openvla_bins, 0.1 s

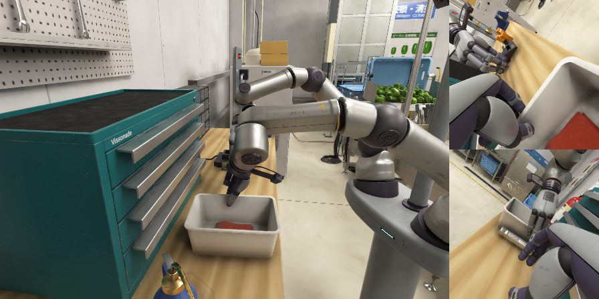R 60 60 916, -3 99 17, -17 16 -97, 46, tips 16 20 137, 25 83 138, 5 83 138, -11 30 88. L 18 148 749, -34 87 36, -16 32 -93, 0, tips 17 -42 136, 23 -58 137, 6 -58 137, -11 -28 70. Camera 464, -1 -94 -33

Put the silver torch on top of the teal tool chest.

128 128 128 128 128 128 112 128 128 128 128 128 128 128 128 128 128 128 128 128 127 130 128 128 128 0 128 128 128 128 128 128 128 128 128 128 128 128
